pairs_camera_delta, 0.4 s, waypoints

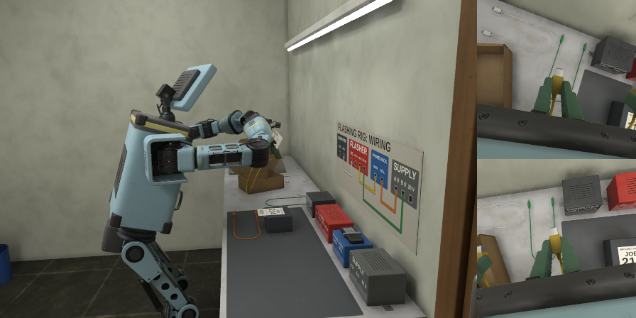R 195 -16 1657, 57 78 27, 15 22 -96, 16. L 171 -42 1788, 57 78 26, 15 22 -97, 16. Base. Camera 647, -6 -97 -23

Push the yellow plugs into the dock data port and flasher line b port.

R: position x=+1 y=+0 z=-1 rotation rx=+0.1 ry=+0.0 rz=+0.0 grip=-16 | L: position x=+1 y=+0 z=-1 rotation rx=+0.1 ry=+0.0 rz=+0.0 grip=-16 | base forward=-7 left=-37 turn_left=-2.4
